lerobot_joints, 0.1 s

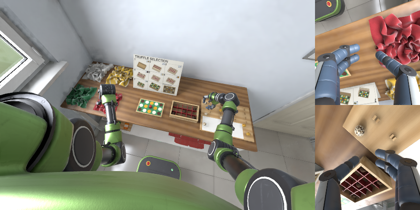R joints 13 20 72 46 -68 112, 650 -256 887, 12 14 -98, -68 -71 -18, 31, tips 0 -25 146, 12 24 147, -12 24 146. L joints 26 1 109 -26 -78 -140, 452 450 943, 0 0 -100, 39 92 0, 32, tips 0 25 145, 12 -24 146, -12 -24 147. Torso joints 720. Base. Camera 98 16 1709, 48 11 -87, 23 -97 0
{"right_j1.pos": 13.3, "right_j2.pos": 19.8, "right_j3.pos": 71.8, "right_j4.pos": 46.0, "right_j5.pos": -68.4, "right_j6.pos": 111.8, "right_grip.pos": 25, "right_thumb_x.pos": 0.0, "right_thumb_y.pos": -24.9, "right_thumb_z.pos": 145.7, "right_index_x.pos": 11.5, "right_index_y.pos": 23.5, "right_index_z.pos": 146.6, "right_middle_x.pos": -11.5, "right_middle_y.pos": 23.6, "right_middle_z.pos": 146.4, "left_j1.pos": 25.7, "left_j2.pos": 0.9, "left_j3.pos": 108.6, "left_j4.pos": -25.7, "left_j5.pos": -78.5, "left_j6.pos": -140.2, "left_grip.pos": 25, "left_thumb_x.pos": 0.0, "left_thumb_y.pos": 25.0, "left_thumb_z.pos": 145.3, "left_index_x.pos": 11.5, "left_index_y.pos": -23.6, "left_index_z.pos": 146.2, "left_middle_x.pos": -11.5, "left_middle_y.pos": -23.7, "left_middle_z.pos": 146.6, "t1.pos": 720.5, "forward.pos": 0.0, "left.pos": 0.0, "turn_left.pos": 0.0}

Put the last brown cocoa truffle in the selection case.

{"right_j1.pos": 15.0, "right_j2.pos": 20.2, "right_j3.pos": 71.1, "right_j4.pos": 42.6, "right_j5.pos": -60.8, "right_j6.pos": 119.4, "right_grip.pos": 24, "right_thumb_x.pos": 0.0, "right_thumb_y.pos": -24.8, "right_thumb_z.pos": 145.8, "right_index_x.pos": 11.5, "right_index_y.pos": 22.9, "right_index_z.pos": 146.5, "right_middle_x.pos": -11.5, "right_middle_y.pos": 22.9, "right_middle_z.pos": 146.3, "left_j1.pos": 25.6, "left_j2.pos": 0.9, "left_j3.pos": 108.6, "left_j4.pos": -25.7, "left_j5.pos": -78.5, "left_j6.pos": -140.2, "left_grip.pos": 25, "left_thumb_x.pos": 0.0, "left_thumb_y.pos": 25.2, "left_thumb_z.pos": 145.3, "left_index_x.pos": 11.5, "left_index_y.pos": -23.0, "left_index_z.pos": 146.2, "left_middle_x.pos": -11.5, "left_middle_y.pos": -24.1, "left_middle_z.pos": 146.7, "t1.pos": 720.5, "forward.pos": -0.1, "left.pos": 0.1, "turn_left.pos": 0.0}
